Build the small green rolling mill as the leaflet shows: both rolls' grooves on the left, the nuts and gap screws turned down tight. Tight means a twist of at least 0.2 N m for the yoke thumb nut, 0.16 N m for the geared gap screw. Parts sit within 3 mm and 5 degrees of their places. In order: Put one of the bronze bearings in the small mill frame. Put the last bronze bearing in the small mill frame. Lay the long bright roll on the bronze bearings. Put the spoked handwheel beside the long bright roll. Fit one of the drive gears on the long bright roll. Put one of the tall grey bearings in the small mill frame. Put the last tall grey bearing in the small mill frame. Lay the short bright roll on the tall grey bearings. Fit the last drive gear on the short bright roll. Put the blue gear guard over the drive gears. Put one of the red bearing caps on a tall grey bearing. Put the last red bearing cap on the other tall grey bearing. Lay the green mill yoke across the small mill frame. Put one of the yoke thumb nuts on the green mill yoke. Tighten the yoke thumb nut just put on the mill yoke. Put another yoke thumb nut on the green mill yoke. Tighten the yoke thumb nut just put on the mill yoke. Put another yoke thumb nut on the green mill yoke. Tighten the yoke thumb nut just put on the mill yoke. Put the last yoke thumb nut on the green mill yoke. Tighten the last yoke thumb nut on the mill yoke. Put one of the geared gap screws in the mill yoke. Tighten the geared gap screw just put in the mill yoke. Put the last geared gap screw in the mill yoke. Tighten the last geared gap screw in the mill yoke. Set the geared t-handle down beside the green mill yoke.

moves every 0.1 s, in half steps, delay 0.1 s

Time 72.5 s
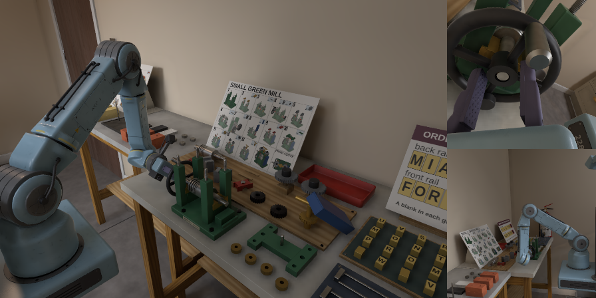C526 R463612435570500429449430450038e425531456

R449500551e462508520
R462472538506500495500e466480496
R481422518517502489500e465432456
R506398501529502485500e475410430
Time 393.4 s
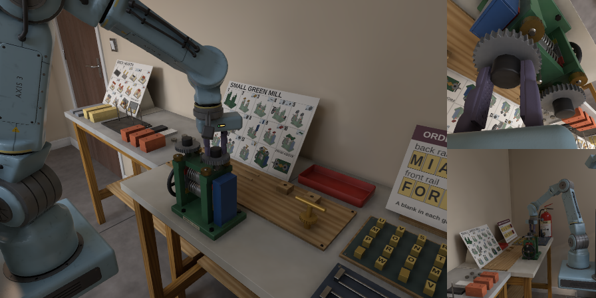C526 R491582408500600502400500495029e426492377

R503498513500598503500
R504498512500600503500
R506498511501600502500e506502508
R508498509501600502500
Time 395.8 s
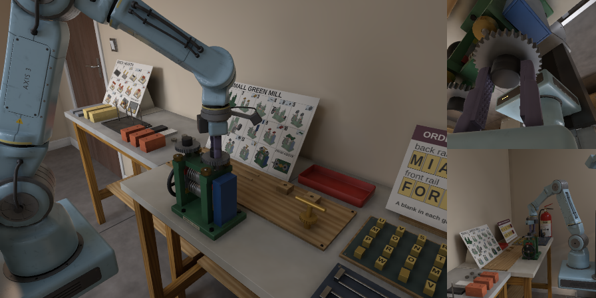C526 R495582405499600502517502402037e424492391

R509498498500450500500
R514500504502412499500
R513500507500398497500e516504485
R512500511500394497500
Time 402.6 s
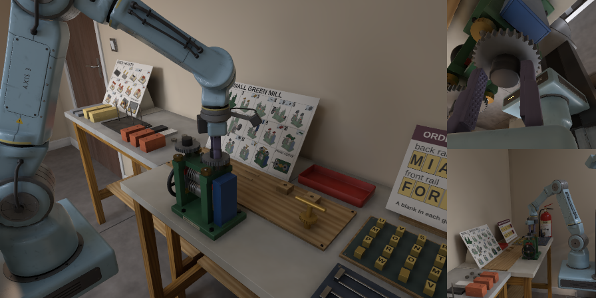C526 R495582404499600502523502403038e425492391

R514500504500404497500e514504486
R513500510500396497500
R512500511500396497500
R510500515499392498500
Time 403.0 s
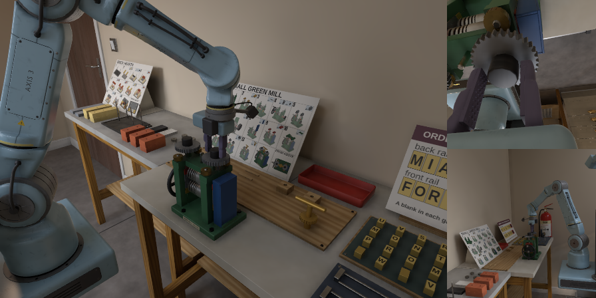C526 R498582406499600502584502446038e427493389

R505500516499394498500
R504500517502394499500
R498500517502394499500
R495500517500392497500
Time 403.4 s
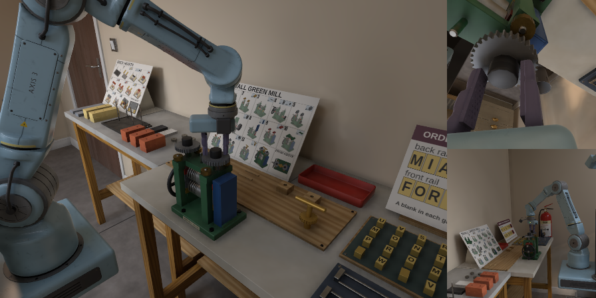C526 R499582410499600501597501525038e429494388

R491500515500394497500e502498486
R489500512500394497500e500498484
R488500510500394497500e497498487
R485500510500394497500e494498487
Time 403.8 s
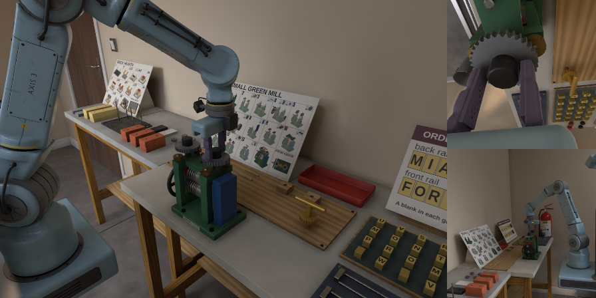C526 R497582412499600502548499587038e429493385

R484500505499392498500
R483500501499394498500
R483498498500398497500
R485498494500398497500
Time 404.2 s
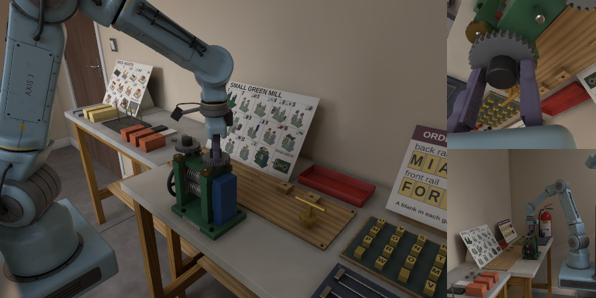C526 R493582413500600501471498596038e427492382

R485500491500400497500
R488502492502402499500
R490500488500404500500
R493500485499402498500
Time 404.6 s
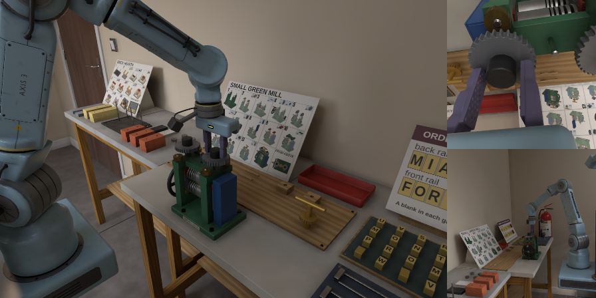C526 R490582411499600502413498549038e426492379

R496500485500402497500e498498478
R497500484500402497500e501500476
R502500483502402499500
R504500486502402499500
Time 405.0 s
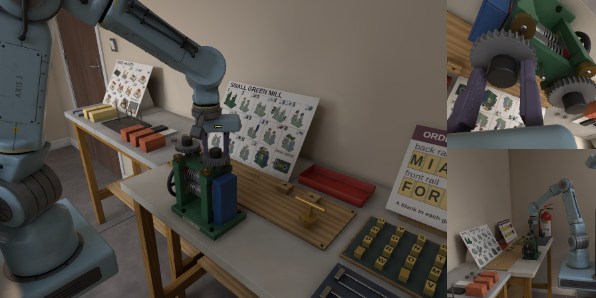C526 R490582407499600502403500477038e426492375

R507502487500402497500
R510502487500400497500
R511500488500398500500
R515500493500396500500
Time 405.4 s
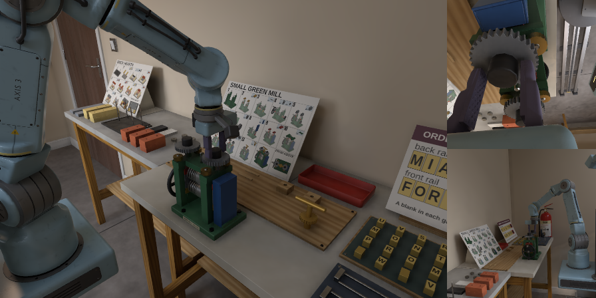C526 R492582405499600502446501416038e428493371

R516500500502400499486e525514470
R510500502502438499500
R503500500500480500500
R500500503
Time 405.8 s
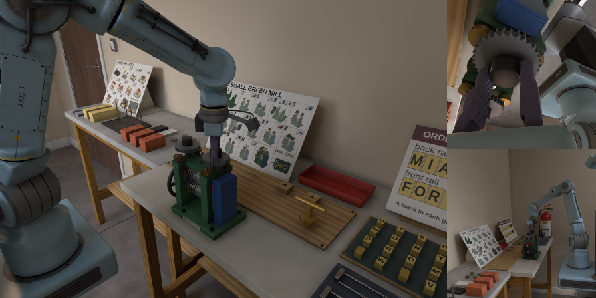C526 R494582405499600502491502400029e431495367

hold
R500500500500500500500
R500500500500500500490
hold
hold
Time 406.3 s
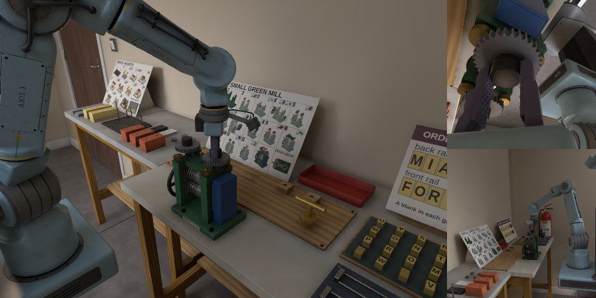C526 R494582405498600502491502400029e431495367

R494500502500546500500
R489500506500592500500
R488500507498604501500
R489500509500602503500
